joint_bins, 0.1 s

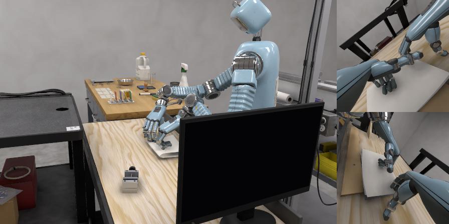R joints 48 18 -47 76 76 -65 -43, 454 114 22, -7 -12 -99, 0 99 -12, 81, tips 16 40 127, 25 137 128, 7 137 127, -11 139 122, -28 141 106. L joints -3 29 -23 136 -7 -100 65, 358 214 26, -14 -18 -97, -80 -56 22, 5, tips 118 -57 67, 22 -78 114, 5 -78 113, -11 -77 110, -34 -114 107. Torso joints 485. Camera -170 1415 562, 39 -88 -27, -91 -41 3

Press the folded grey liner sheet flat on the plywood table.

128 129 128 129 128 128 128 196 128 128 128 128 128 128 128 128 128 128 128 128 128 128 128 121 132 129 131 118 135 132 11 128 128 128 128 128 128 128 128 128 128 128 128 128 128 128 128
